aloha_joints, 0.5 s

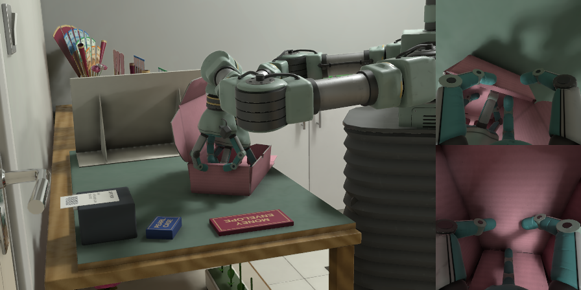R joints 87 3 -95 80 -123 90 81, 521 93 22, 10 15 -98, -88 48 -2, 73, tips 0 -31 133, 28 16 133, -61 36 149. L joints 84 40 -79 103 -138 116 84, 523 197 82, 12 0 -99, 49 87 6, 44, tips 0 30 133, 26 -15 133, -26 -15 133. Torso joints 242. Base. Camera 90 1405 439, 32 -92 -23, -95 -32 -4
[1.464, 0.696, -1.374, 1.806, -2.410, 2.029, 1.463, 0.31, 0.000, 0.030, 0.133, 0.026, -0.015, 0.133, -0.026, -0.015, 0.133, 1.513, 0.052, -1.652, 1.405, -2.148, 1.564, 1.410, 0.52, 0.000, -0.031, 0.133, 0.028, 0.016, 0.133, -0.061, 0.036, 0.149, 0.242, 0.000, 0.000, 0.000]

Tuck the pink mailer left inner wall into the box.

[1.520, 0.696, -1.374, 1.751, -2.388, 2.067, 1.438, 0.31, 0.000, 0.030, 0.133, 0.026, -0.015, 0.133, -0.027, -0.015, 0.133, 1.499, 0.037, -1.667, 1.378, -2.154, 1.560, 1.403, 0.59, 0.000, -0.031, 0.133, 0.027, 0.016, 0.133, -0.074, 0.041, 0.143, 0.241, 0.000, 0.000, 0.000]
